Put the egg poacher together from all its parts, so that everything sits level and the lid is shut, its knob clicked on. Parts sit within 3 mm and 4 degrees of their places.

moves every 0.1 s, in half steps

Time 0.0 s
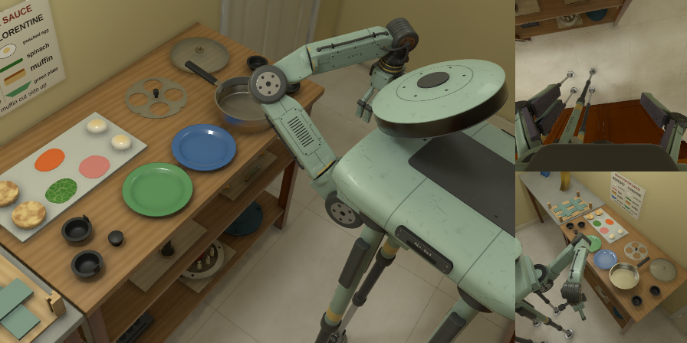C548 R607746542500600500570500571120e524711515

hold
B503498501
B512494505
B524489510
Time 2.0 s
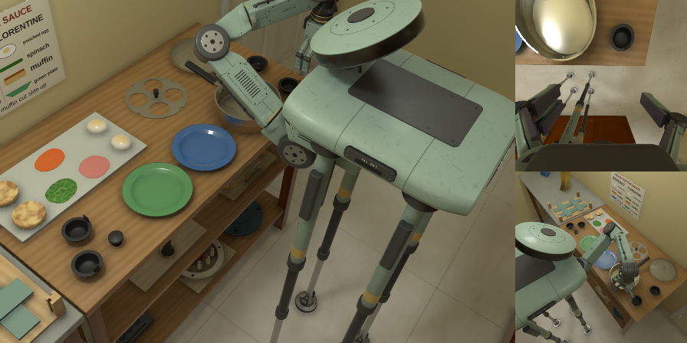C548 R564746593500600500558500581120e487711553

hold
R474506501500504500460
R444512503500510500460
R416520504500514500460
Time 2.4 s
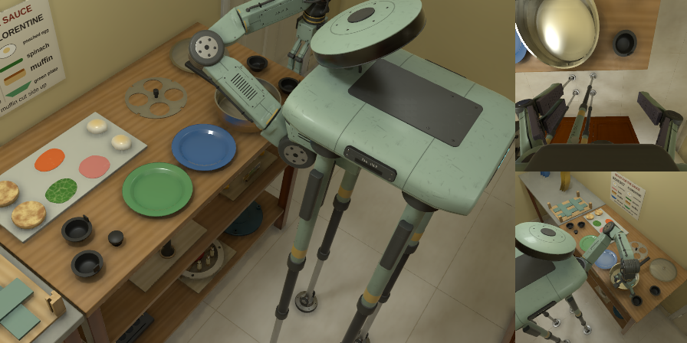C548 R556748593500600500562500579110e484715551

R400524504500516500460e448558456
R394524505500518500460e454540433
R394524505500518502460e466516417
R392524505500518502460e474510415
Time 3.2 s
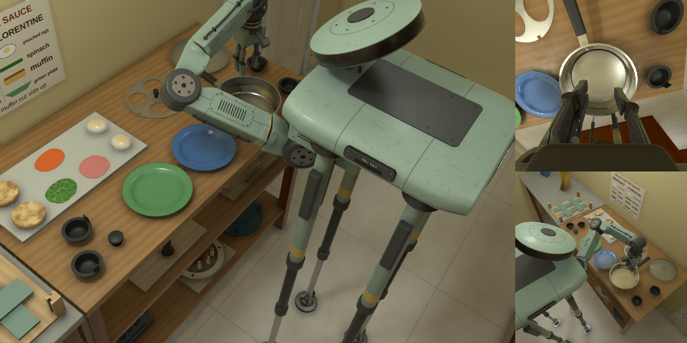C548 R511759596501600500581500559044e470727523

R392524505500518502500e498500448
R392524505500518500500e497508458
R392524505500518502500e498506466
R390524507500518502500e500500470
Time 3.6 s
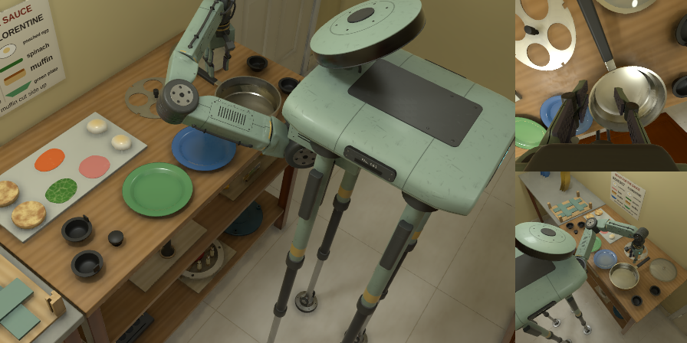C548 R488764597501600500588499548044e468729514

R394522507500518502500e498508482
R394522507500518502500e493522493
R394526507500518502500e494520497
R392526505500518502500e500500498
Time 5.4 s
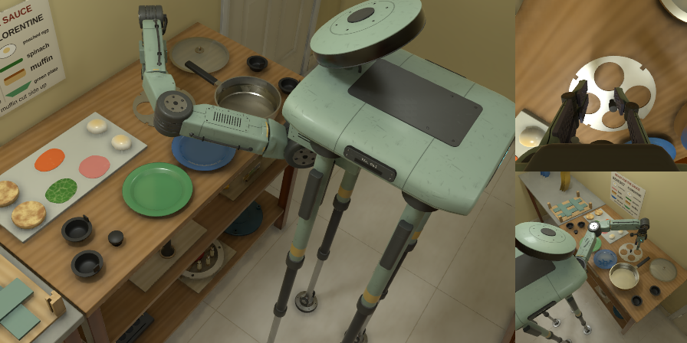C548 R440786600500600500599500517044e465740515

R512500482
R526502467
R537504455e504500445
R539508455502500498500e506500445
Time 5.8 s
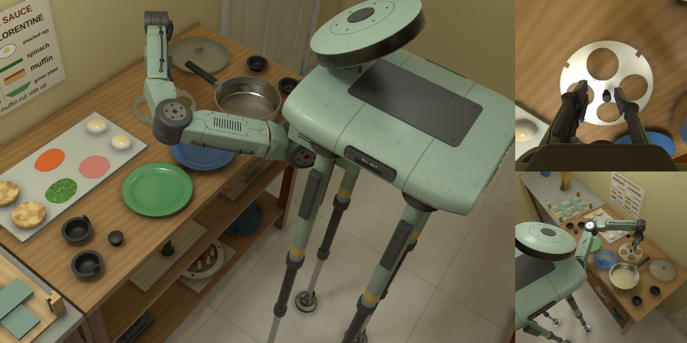C548 R446787593499600500599501517044e465741507

R526518467
R512530482
R504540496
R500538500498500500460
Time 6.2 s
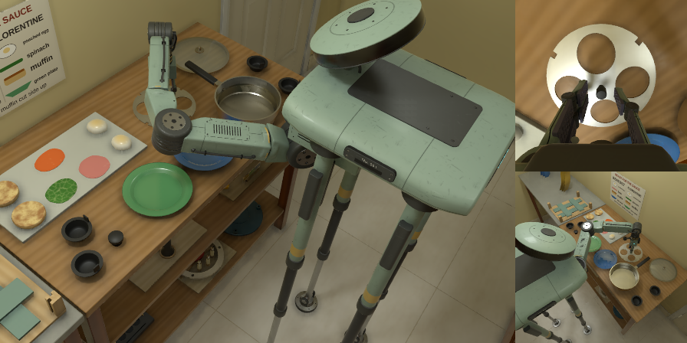C548 R448792590500600501599500517044e466744501

R502526500498500500460
R502512500500500500460
R500502500500500500463
hold
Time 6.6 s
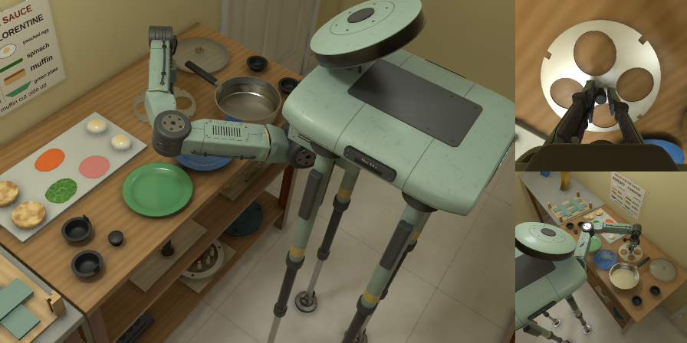C548 R449796590500600500599500517017e465746501

hold
hold
R500474500
R500444500e504468504
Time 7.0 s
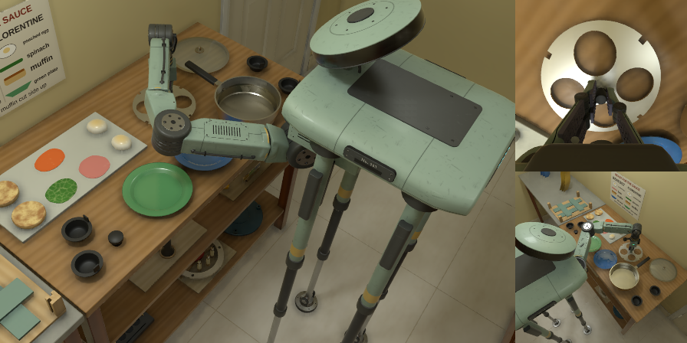C548 R449794590500600500599500517016e465745501

R500414500500502500500e509450505
R506402499500504500500e509452509
R534416500500508500500e510460503
R569444502500508500500e509468495
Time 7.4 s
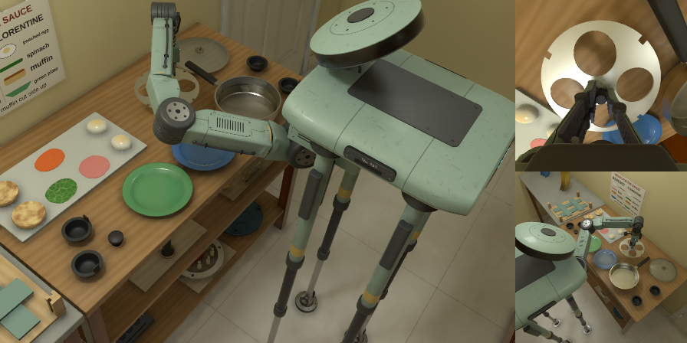C548 R453775589500600501599500513016e467735503

R593472501500508500500e507480491
R605490500500508498500e503490494
R607500499500508498500e504492498
R607500501500508498500e502490504
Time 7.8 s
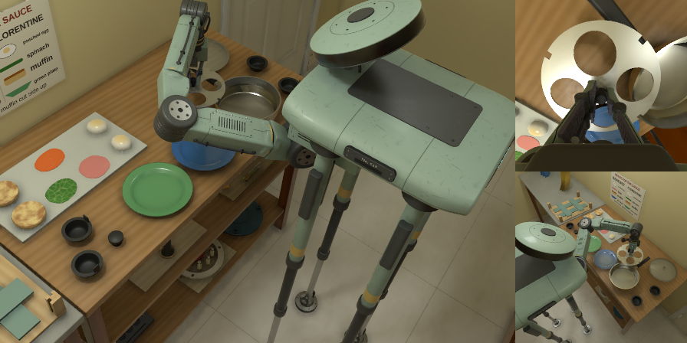C548 R472772589499600501600501508016e468732501

R607500501500508498500e503486510
R601500500500506498500
R589502500500506498500
R575500501500506498500
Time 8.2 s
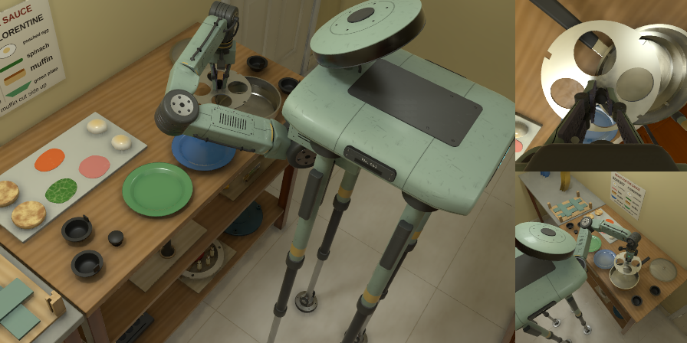C548 R495772589499600501600501502016e469729504

R552500500
R534500500500502498500
R520498500
R508498501
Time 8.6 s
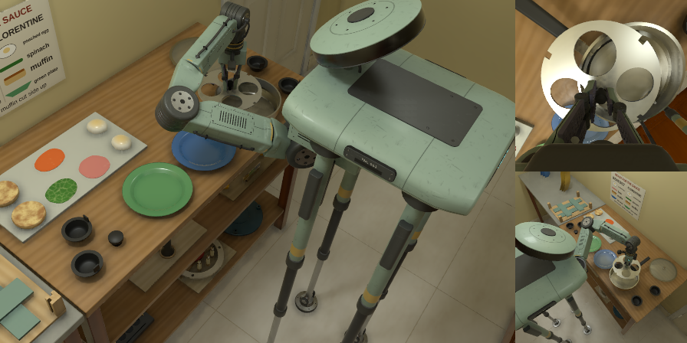C548 R502772589500600500600500501016e469728506

hold
hold
hold
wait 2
R522500499
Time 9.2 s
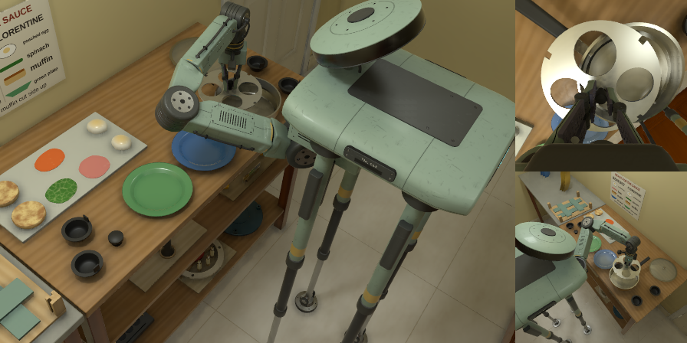C548 R502772589500600500600500501016e469728506

R548502500e506482515
R563502501
R563502501
R546512501
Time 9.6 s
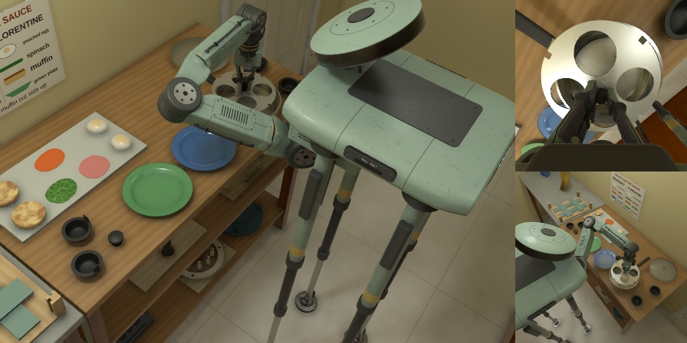C548 R515773589500600500600500501016e470724510

R528524501
R510532501
R504534500500502500500
R500530500
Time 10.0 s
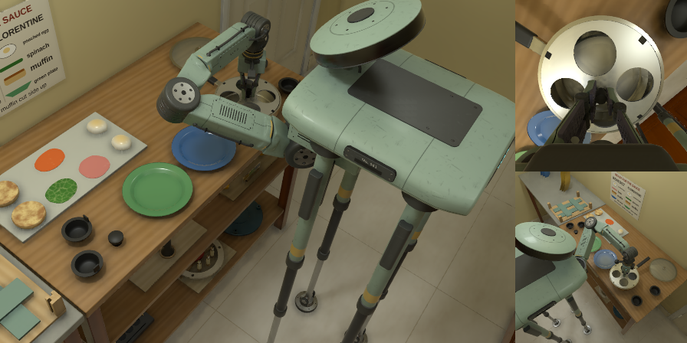C548 R517780589500600500600500500016e469726513

R500528500e498504500
R500528500
R500526498
R500518500
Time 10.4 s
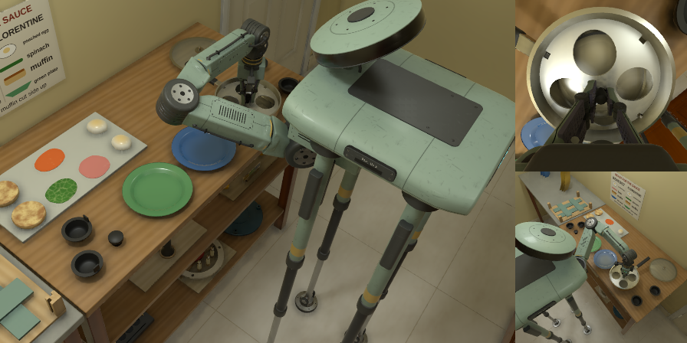C548 R517785589500600500600500500016e469728513

R500510500500500500520
hold
hold
R500500500
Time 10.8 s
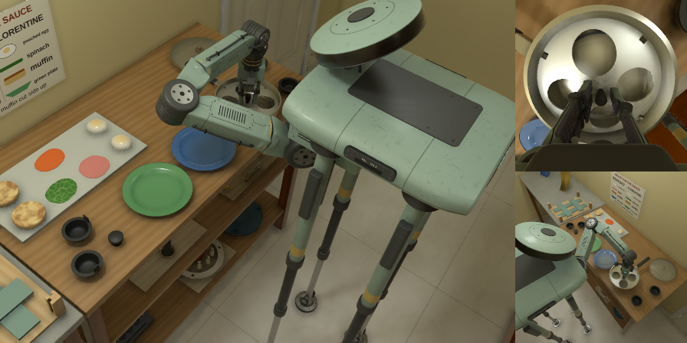C548 R517786589500600500600500500034e468729513

hold
hold
hold
hold
R498476500
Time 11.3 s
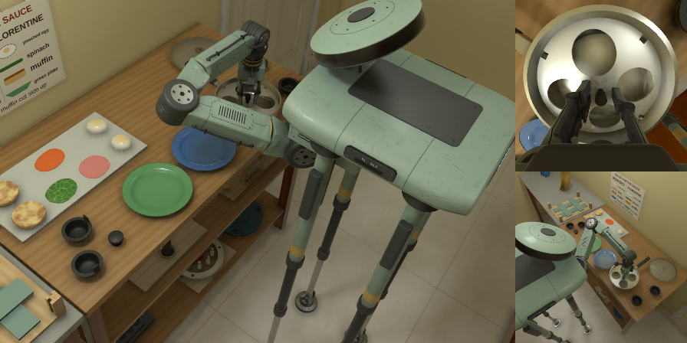C548 R517786589500600500600500500036e468729513

R502450502500500500490
R515436510
R533442524498502500500
R557464542498504500500e508490582
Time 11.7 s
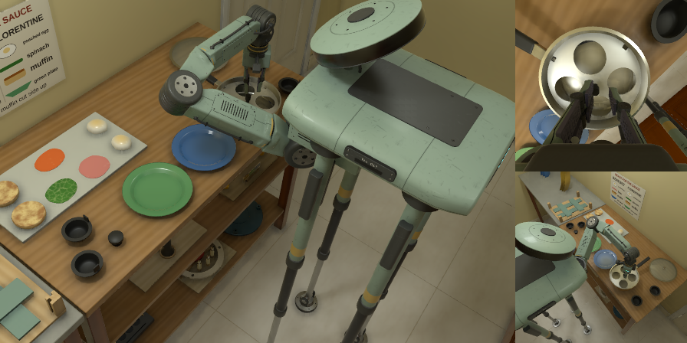C548 R522774592499600500600501499026e470724517

R577486555500504500500e510498604
R583500559500504498500e519496609
R583502559500504500500e524508614
R583502559500504500500e531510611
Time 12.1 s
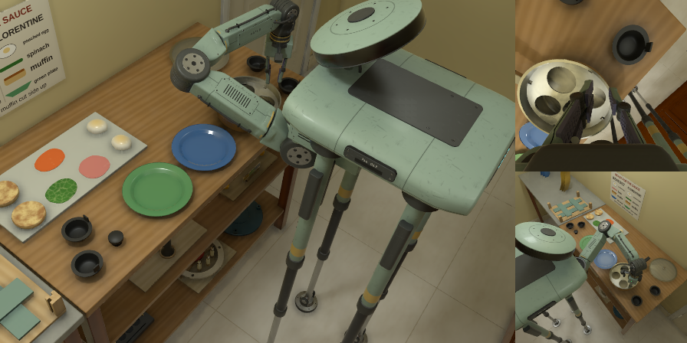C548 R537773603500600500600500496026e474724540

R586502560500504500500
R582506559502504500500
R577514553502506500500e542510586
R560528543e529538575
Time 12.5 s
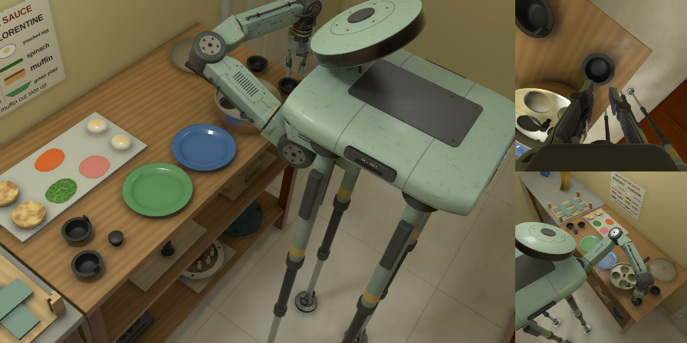C548 R557775616499600499600501492026e484724561

R540538530502502498500
R526536519502502498500
R516526512
R509516507
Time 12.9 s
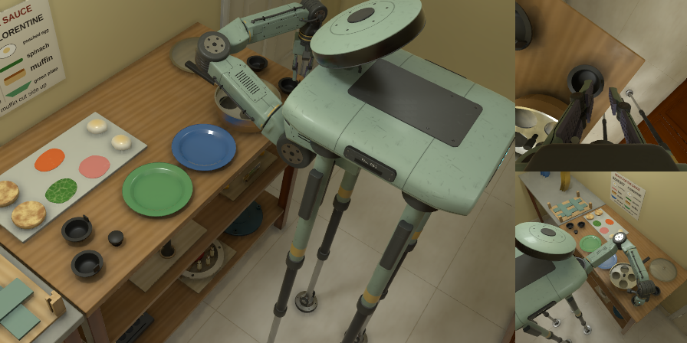C548 R562782620500600499600500491026e488730569

hold
hold
hold
hold
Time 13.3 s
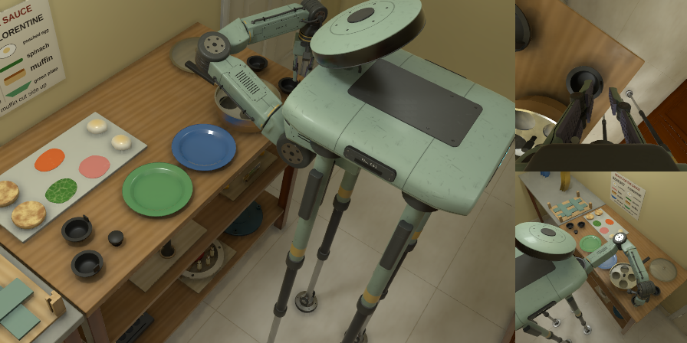C548 R562782620500600500600500491026e488730569

R500514500
R500530500
R500536500
R500532500500502500474
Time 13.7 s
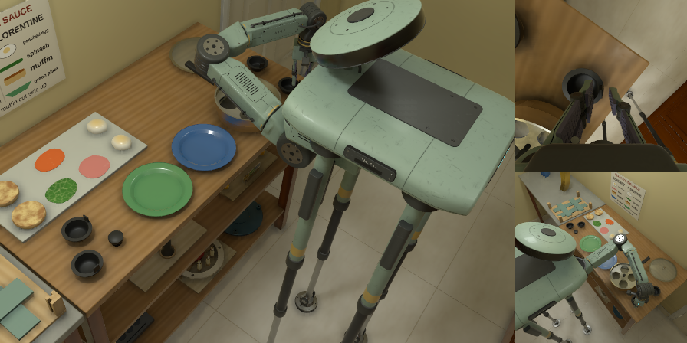C548 R562787620500600500600500491026e487733570

R502520500
R500510500
hold
hold
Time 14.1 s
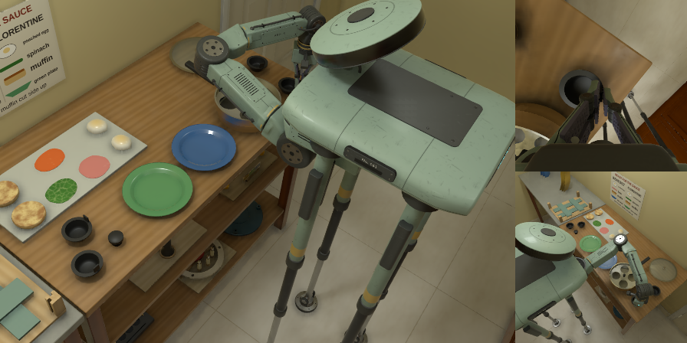C548 R562790620500600500600500491005e487734570

R500500500
hold
hold
hold
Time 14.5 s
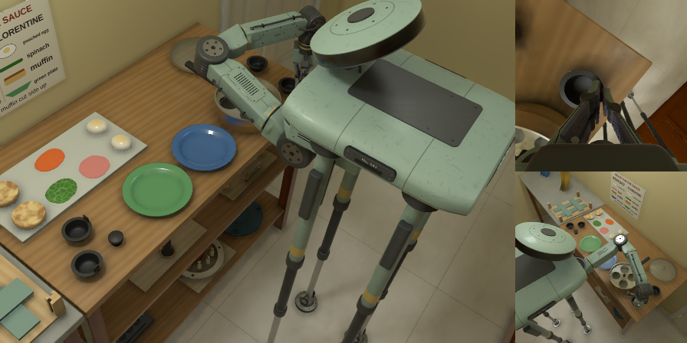C548 R562790620500600500600500491003e487734570

R500472500e504480496
R500442500500498500500
R500412498500496500500
R495404493500492500500
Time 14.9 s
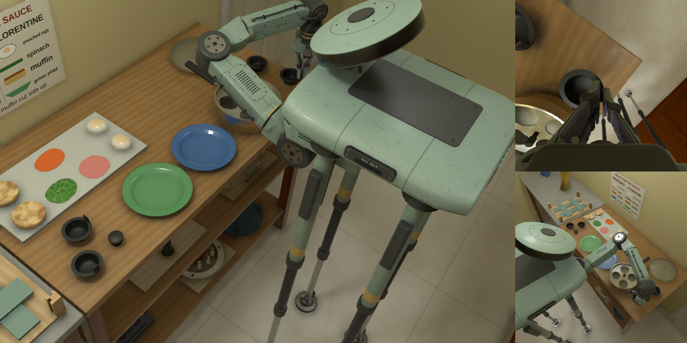C548 R562780620500600500600500492003e488729569

R474422467500490500500e489462461
R452452439500488500500e464476432
R438478419500488500500e449494413
R433494413498488500500e447508408
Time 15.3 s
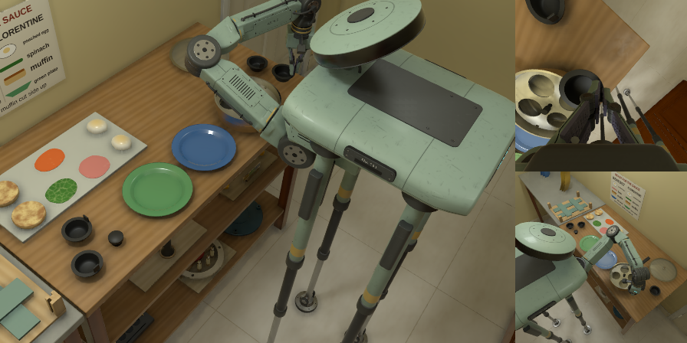C548 R552767607500600501600500501003e482724556

R431502408498488500500e448518401
R433502409498488500500e454520397
R433502411498490500500
R436502415496490500500
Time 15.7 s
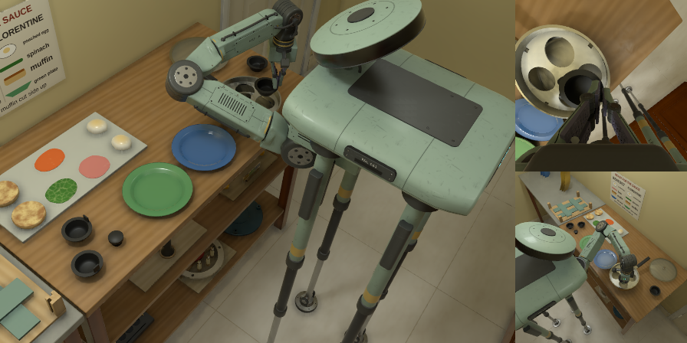C548 R537768588501600501600499509003e471728534

R443502426496490500500e480516402
R454502439498492500500e496490398
R466502454498494502500e501488421
R478500468e500498452
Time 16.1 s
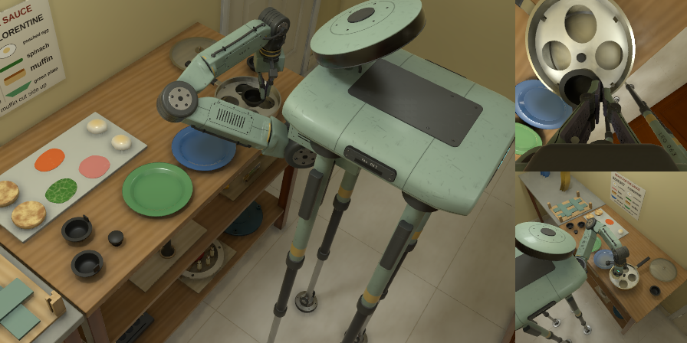C548 R529768577500600501599500514003e468729514

R488500485498498500500
hold
hold
hold
hold
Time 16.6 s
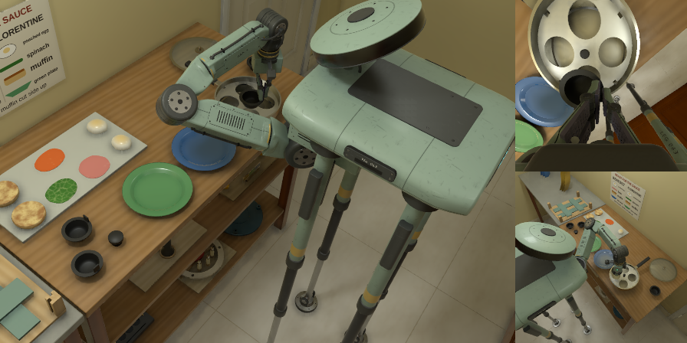C548 R527768576500600500599500515003e468730512

R500526498
R500552498
R498564500502502500500
R500562500
